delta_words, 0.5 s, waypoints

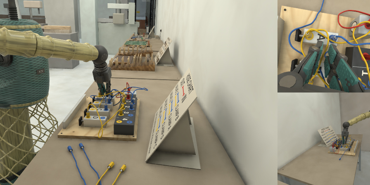R -166 397 1143, 7 92 38, 98 0 -19, 15. Base. Camera 501, 1 33 94, 100 -3 0

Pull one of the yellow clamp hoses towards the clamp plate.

R away 1 tipaway 0 close 15 B500500500
